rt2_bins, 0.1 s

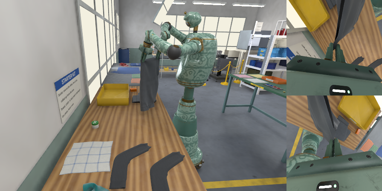R 339 93 1331, 30 -16 -94, 81 -48 34, 4. L 445 274 1328, 29 -17 -94, -81 48 -33, 9. Base. Camera 212 1569 1518, 16 -92 -36, -98 -18 2

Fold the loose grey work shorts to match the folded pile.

0 128 128 132 128 128 128 252 128 128 132 128 128 128 243 128 128 128
